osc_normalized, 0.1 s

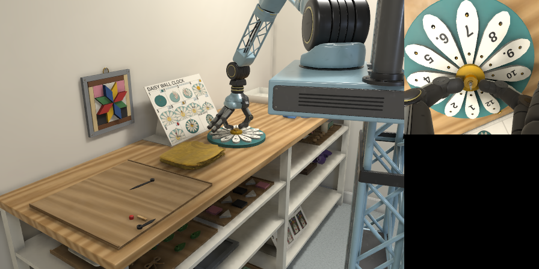R 497 -572 50, 3 3 -100, 75 66 4, 24, tips 0 -25 158, 30 125 157, 0 22 160, -30 123 159. Base. Camera 4 1023 583, 37 -87 -32, -93 -38 -3

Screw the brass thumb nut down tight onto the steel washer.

[-0.003, -0.002, 0.001, -0.001, 0.002, 0.293, 0.68, 0.000, 0.000, 0.000, 0.000, 0.000, 0.000, 0.000, 0.000, 0.000, 0.000, 0.000, 0.000, 0.000, 0.000, 0.000]
